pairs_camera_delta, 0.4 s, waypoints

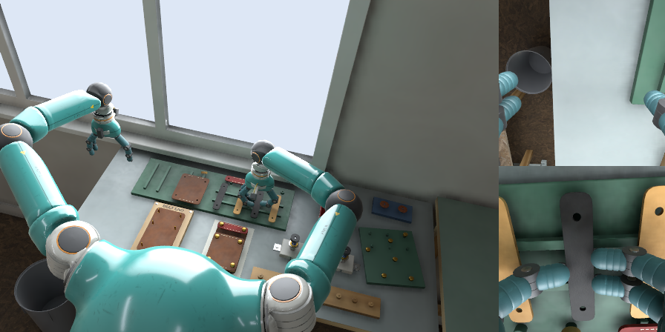R 24 125 1477, -7 70 71, -97 -21 12, 16, tips 0 -18 129, 12 15 131, -12 15 130. L -447 -41 1471, -7 69 72, 97 23 -12, 108, tips 0 64 145, 12 -62 147, -12 -62 147. Base. Camera 1158, 7 -70 -71

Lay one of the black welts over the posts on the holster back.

R: position x=+1 y=-10 z=-12 grip=-15 thumb thumb_x=+0 thumb_y=+4 thumb_z=-1 index index_x=+0 index_y=-3 index_z=-1 middle middle_x=+0 middle_y=-2 middle_z=-1 | L: position x=+0 y=+0 z=+0 thumb thumb_x=+0 thumb_y=-1 thumb_z=+0 index index_x=+0 index_y=+0 index_z=+0 middle middle_x=+0 middle_y=+0 middle_z=+0 | base forward=+0 left=+0 turn_left=+0.0
